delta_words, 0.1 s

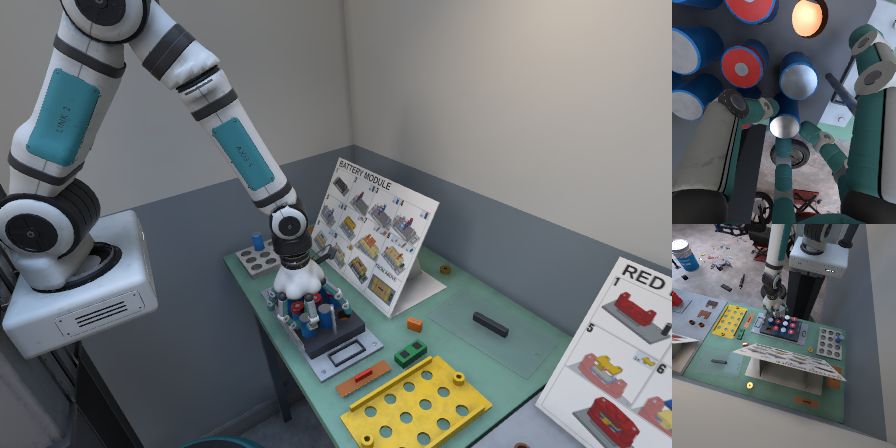R -123 576 615, 0 100 0, -16 0 -99, 30, tips 0 -22 146, 89 -29 145, 14 19 146, -14 18 147, -89 -29 145. Base. Camera 656, -5 49 87, 100 10 0

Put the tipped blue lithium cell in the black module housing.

R up 13 away 1 open 1t500500499i500500500m500500500r500501499l500500500
